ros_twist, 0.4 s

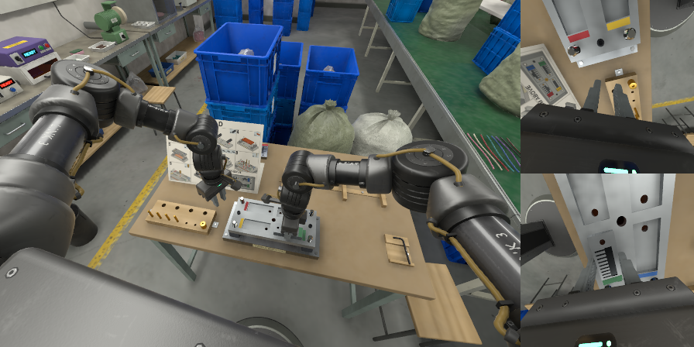R 460 24 102, 0 -1 -100, 100 8 0, 41. L 480 280 141, 0 0 -100, -92 39 0, 24. Base. Camera 126 23 760, 63 19 -76, 29 -96 0

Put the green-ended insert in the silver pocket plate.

right_twist: {linear: {x: 0.018, y: 0.000, z: 0.000}, angular: {x: 0.00, y: -0.01, z: 0.00}}
right_gripper: {position: 0.031}
left_twist: {linear: {x: 0.000, y: 0.000, z: 0.000}, angular: {x: 0.00, y: 0.00, z: 0.00}}
left_gripper: {position: 0.024}
cmd_vel: {linear: {x: 0.000, y: 0.000}, angular: {z: 0.000}}
